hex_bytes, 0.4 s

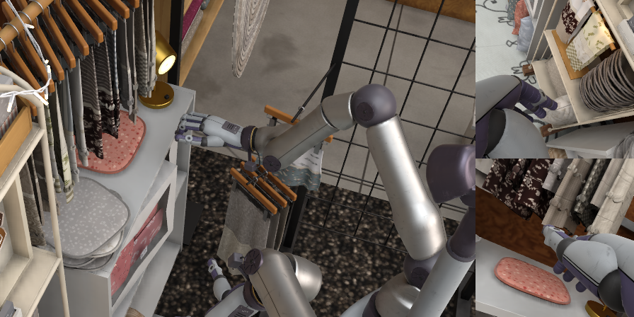R 33 1467 1289, -59 80 7, -72 -57 40, 0, tips 71 105 88, 27 98 126, 6 103 133, -16 96 127. L 57 1291 767, -44 56 70, 40 -58 71, 106, tips 17 12 136, 28 -115 137, 6 -116 138, -18 -116 134. Camera 1547, 8 75 65, 99 -10 0

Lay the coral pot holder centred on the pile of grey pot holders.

80999AC437E1753698FFF800800800800800800800800800800800800800800800800800800000800800800800800800800800800800800800
